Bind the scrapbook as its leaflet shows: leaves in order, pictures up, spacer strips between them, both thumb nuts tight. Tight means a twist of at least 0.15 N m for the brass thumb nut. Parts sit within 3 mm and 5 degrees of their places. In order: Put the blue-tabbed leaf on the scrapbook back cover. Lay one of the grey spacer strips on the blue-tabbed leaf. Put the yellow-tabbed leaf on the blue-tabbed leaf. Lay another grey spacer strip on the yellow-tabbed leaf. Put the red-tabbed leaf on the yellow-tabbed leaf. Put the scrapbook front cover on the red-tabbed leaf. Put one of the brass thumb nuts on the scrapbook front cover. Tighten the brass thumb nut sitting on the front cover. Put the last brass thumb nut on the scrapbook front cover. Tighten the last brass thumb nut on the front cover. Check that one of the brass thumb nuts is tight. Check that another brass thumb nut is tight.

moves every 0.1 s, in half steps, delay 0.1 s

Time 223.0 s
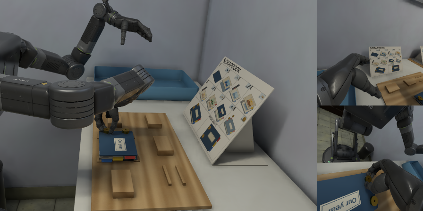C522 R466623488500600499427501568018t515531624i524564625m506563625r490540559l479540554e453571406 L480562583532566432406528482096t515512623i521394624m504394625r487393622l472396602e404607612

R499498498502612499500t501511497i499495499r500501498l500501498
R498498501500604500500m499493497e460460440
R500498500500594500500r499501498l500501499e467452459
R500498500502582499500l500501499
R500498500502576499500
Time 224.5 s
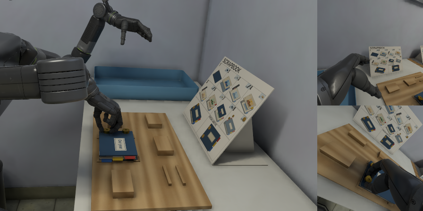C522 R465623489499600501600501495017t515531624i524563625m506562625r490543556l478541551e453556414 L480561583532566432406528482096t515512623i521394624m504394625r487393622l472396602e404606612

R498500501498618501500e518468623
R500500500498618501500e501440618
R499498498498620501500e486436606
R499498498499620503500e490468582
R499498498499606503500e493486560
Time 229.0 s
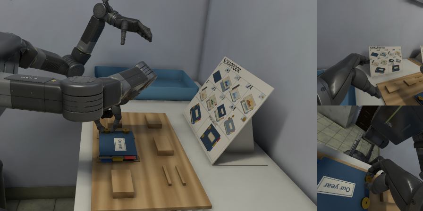C522 R466623489500600500401500511017t515531624i524563625m506563625r490540563l479539557e458572421 L480562583532565432406528482096t515512623i521394624m504394625r487393622l472396602e404606613

R497500499500528500500r500500497l501501497
R497500499500530500500t502520493m500489496r500500497
R497500499500530500500t502523491i499489496m500488495r500500497l500500498
R499500498500530500500t502526490i498488496m499487495l500500498
R499500498502530499500t502527489i498487496m499486494r500501497l500500498e491496474
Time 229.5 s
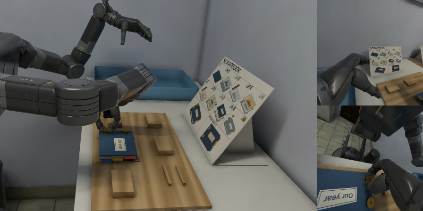C522 R466623489500600499407501536016t515532624i524562625m506563625r490540559l479540553e456572415 L480562583532565432406528482096t515512623i521394624m504394625r487393622l472396602e404606613

R499498498502530499500l500501498
R498498501500530500500
R500500500500530500500t503525490i498488496r499501499l500501499
R500500500500530500500t503520493i499491497m500489495l500501499
R500498500500530500500t503523492i498490497m499487495r499501499
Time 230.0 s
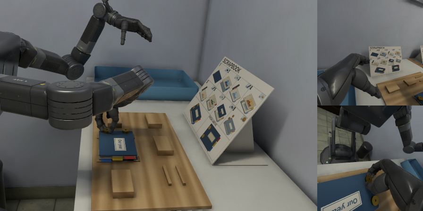C522 R465623489500600499420500560016t514532624i524562625m506563625r490541557l478541551e454571409 L480562583532566432406528482096t515512623i521394624m504394625r487393622l472396602e404606612

R500498500500530500500t503525490i498488496m499486494r500502499
R499500498502530499500t504527489i498488495m499485493e489492474
R499500498502528499500
R500498500500520500500
R500498500499514498500i497489496
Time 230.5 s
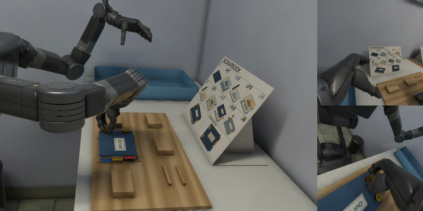C522 R465623489499600500436500577016t514532624i525561624m506563625r490543556l478541551e451570403 L480562583532565432406528482096t515512623i521394624m504394625r487393622l472396602e404606612

R500498500499510498500
R499498498500510500500
R500498500500510500500
R500498500502514499500
R500498500502520499500
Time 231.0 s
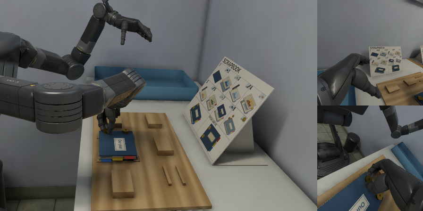C522 R465623489500600500444500583016t514532624i524561625m506563625r490543556l478541551e450570401 L480562583532566432406528482096t515512623i521394624m504394625r487393622l472396602e404606612

R500498500500526500500
R500498500499530498500
R500498500499530498500
R499498498500530500500e487484481
R500498500500530500500
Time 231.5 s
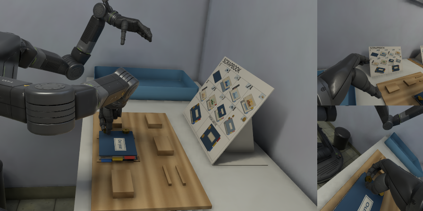C522 R465623489500600499467500594016t514532624i524561625m506563625r490543556l478541551e447568396 L480562583532566432406528482096t515512623i521394624m504394625r487393622l472396602e404606612

R500498500500532500500
R500498500502532499500
R500498500502530499500
R500498500500530500500
R500498500499530498500
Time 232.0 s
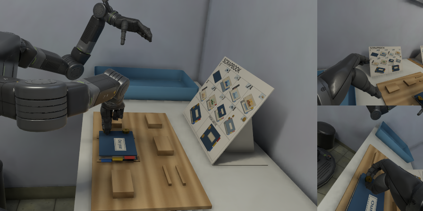C522 R465623489499600500493500600016t514532624i524561625m506563625r490543556l478541551e444565393 L480562583532566432406528482096t515512623i521394624m504394625r487393622l472396602e404606612

R502498499499530498500
R502498499500530500500t506527489m499485494e492474496
R502498499500532500500
R502498499500532500500
R500498500500528500500
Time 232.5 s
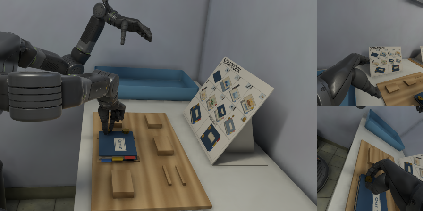C522 R465623489499600500520500598015t513532624i524561625m505562625r490543556l478541551e442560391 L480561583532566432406528482096t515512623i521394624m504394625r487393622l472396602e404606612

R500498500499520498500
R502498499499514498500t508527489i498488496
R502498499499512498500
R502498499500512500500
R502498499500510500500
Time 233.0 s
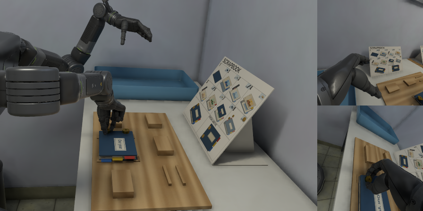C522 R465623489499600500533500594014t512532624i525560625m505562625r490543556l478541551e442558391 L480562583532566432406528482096t515512623i521394624m504394625r487393622l472396602e404606612

R502498499500510500500t510528489m500487494
R502498499499512498500
R500498500499512498500
R500498500499510498500
R502498499500510500500
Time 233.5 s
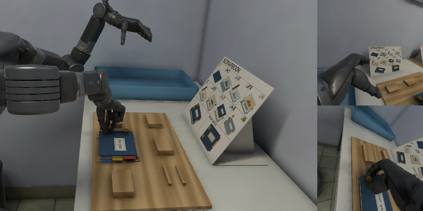C522 R465623489500600500541500591014t513532624i525560625m505562625r490543556l478541551e441557391 L480562583532566432406528482096t515512623i521394624m504394625r487393622l472396602e404606612

R502498499498512501500
R502498499498512501500
R500498500499510498500
R502498499499510498500
R502498499500512500500t510528488i496488495
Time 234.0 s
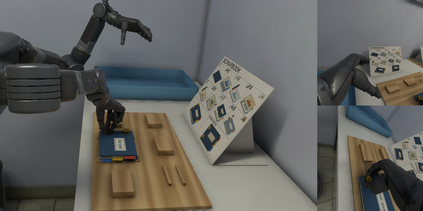C522 R465623489500600500549500587014t513532624i525560625m505562625r490543556l478541551e442557392 L480562583532566432406528482096t515512623i521394624m504394625r487393622l472396602e404606612

R502498499500512500500e502492506
R502498499499510498500
R502498499499514498500
R502498499499522498500
R502498499500526500500
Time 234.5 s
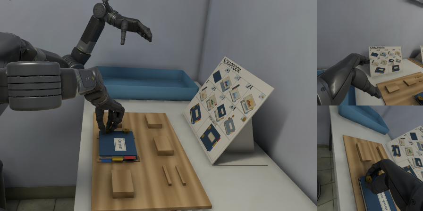C522 R465623489500600500559500581015t514532624i523561625m505562625r490543556l478541551e442556393 L480561583532566432406528482096t515512623i521394624m504394625r487393622l472396602e404606613

R502498499498520501500
R502498499497514499500
R502498499499512498500
R501498497500512500500
R501498497500512500500
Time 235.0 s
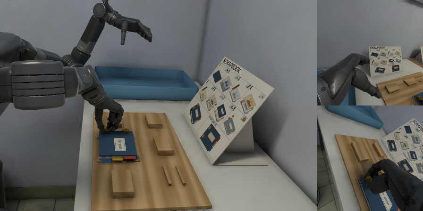C522 R465623489499600500569500572015t514532624i523560624m505562625r490543556l478541551e443556394 L480562583532566432406528482096t515512623i521394624m504394625r487393622l472396602e404606613

R502498499499512498500
R501498497499512498500
R501498497498512501500
R499498498500498500500
hold
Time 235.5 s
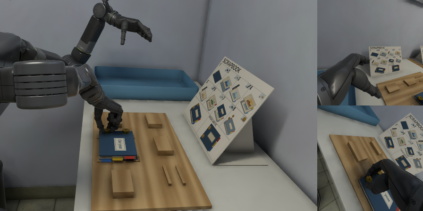C522 R465623489499600500573500568015t514532624i523560624m505562625r490543556l478541551e444556395 L480562583532565432406528482096t515512623i521394624m504394625r487393622l472396602e404606613

R499498498
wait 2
Rt507523492i498491497m500489496
Rt503509498i499496499m500496499
Rt500499500i500501500m500501500
Rt500499500i500501500
Rt501499500i500502500m500502500
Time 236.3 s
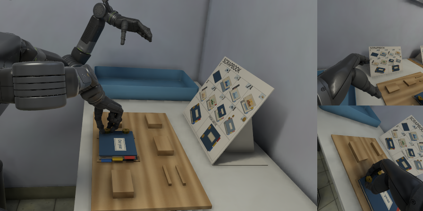C522 R465623489500600500572500569018t514530624i524562625m505563625r490543556l478541551e443556395 L480562583532565432406528482096t515512623i521394624m504394625r487393622l472396602e404606613

Rt501499500i500502500m500502500
Rt501495500i500505500m500505500r500499501l500500501
Rt501491500i500511500m501508500r500498504l500499503
Ri500509500r500499503l501497504
Rt500496500i500504500r500499506l501498505
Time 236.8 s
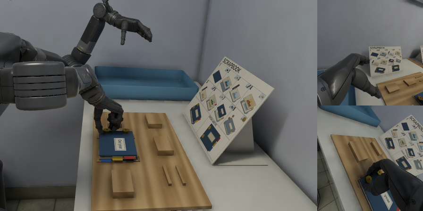C522 R465623489500600500572500569035t515522624i524572625m506571625r490541559l478540553e444556395 L480562583532565432406528482096t515512623i521394624m504394625r487393622l472396602e404606613

Rr500499505l500499503
Rr500500504l500500502
Rr500500502l500500502
Rr500500502
Rl501500502
hold
R497492499t500499500i500502501m500502500r500500501l500500501
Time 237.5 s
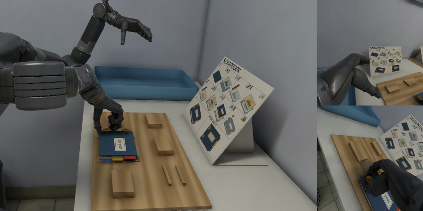C522 R465623489500600500572500569037t515521624i524572625m506572625r490541565l479539559e444556395 L480562583532566432406528482096t515512623i521394624m504394625r487393622l472396602e404606613

R497480499l500500501
R509472501500498500500
R531472504500490500500
R551480507500484500500
R563488510499480498500e505496515
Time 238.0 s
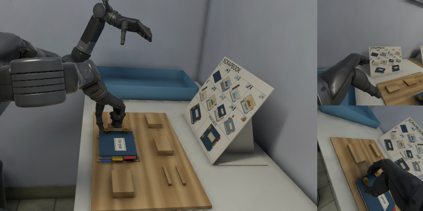C522 R469618490500600500569500572040t515520624i524574626m506574625r490541566l479539560e443554395 L480561583532565432406528482096t515512623i521394624m504394625r487393622l472396602e404606613

R558500509499480498500
R545514508501486497500
R527522503502492499500
R511522500500496500500
R501516497
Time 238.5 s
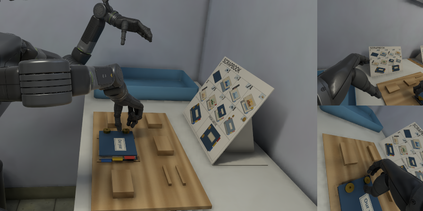C522 R481621492500600500560500580040t515520624i524574626m506574625r490541566l479539560e446557398 L480562583532566432406528482096t515512623i521394624m504394625r487393622l472396602e405606613

R497508499
hold
hold
Rt500505500i500494500m500495500
Rt500511500i500488500m500489500
Rt500512500i500488500m500488500
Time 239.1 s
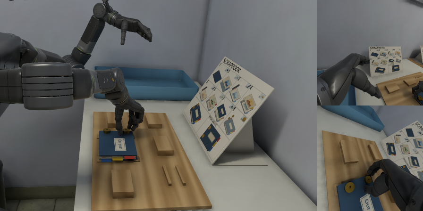C522 R481623492500600500559500580034t515522624i524571626m506572626r490541566l479539560e446557398 L480562583532566432406528482096t515512623i521394624m504394625r487393622l472396602e405606613

Rt500506500m500494499
Rt500500499i500498499m500499499
Rt500504499i499498499m500499499r500500499l500500499
Rt501509497i499496498m500497498r500500497l501500497
Rt501510497i499495498m500496498
Rt501511498i500494499m500496499r500500497l501501497
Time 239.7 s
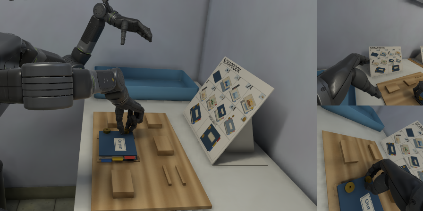C522 R481623492500600500559500580018t515529624i523562625m506563624r490541564l479539558e446557398 L480562583532566432406528482096t515512623i521394624m504394625r487393622l472396602e405606613

Rm500496499r500500497l501500497
Rt500510498i499495499l500500498
Rm500496499r500500497l500500498
Rt500511497i499495498l500500498
Rt501513496i499494498m500495498r500500497l500501498
R499498498500502500500t502522492i498489496m500490496r500501498
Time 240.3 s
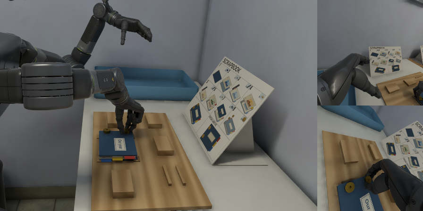C522 R481623492500600500559500580017t515530624i524561625m506562625r490540559l479539553e446557398 L480562583532566432406528482096t515512623i521394624m504394625r487393622l472396602e405606613

R499500498500506500500t503528489i498487495m499488494l500501499
R499498498502510499500i498486495r499501499l500501499
R500498500502514499500t502528489i498485495m499486494r499501498
R500498500500518500500i497486495l500501499
R500498500500518500500r500501499
